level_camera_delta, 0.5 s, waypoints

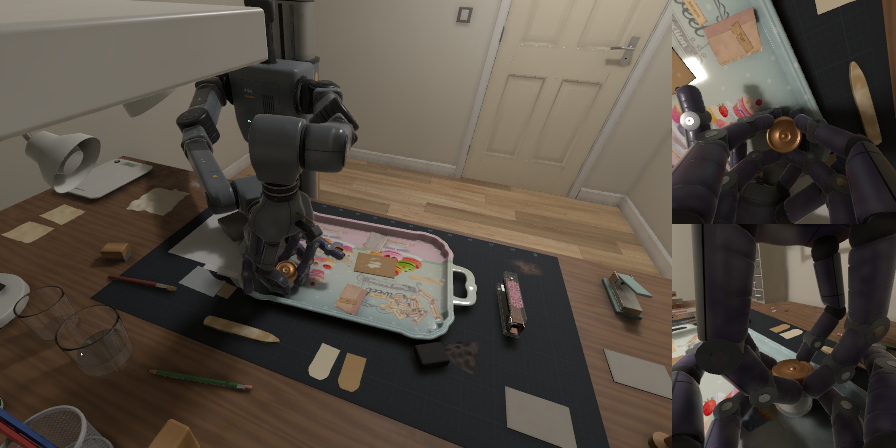R -70 465 455, 48 22 -85, -87 0 -49, 151, tips 22 -99 172, 22 93 173, -22 21 177, -22 -8 171. L -90 453 469, -3 100 4, -70 1 -71, 24, tips 23 21 175, 22 -22 176, -22 -11 171, -22 10 171. Camera 506, 2 59 81, 100 -3 0

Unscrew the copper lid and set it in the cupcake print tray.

R495498500503502501499t500499500i500500500m500463479r500524485 L509503487498379495476t499483493i500528488m500514495r500484493
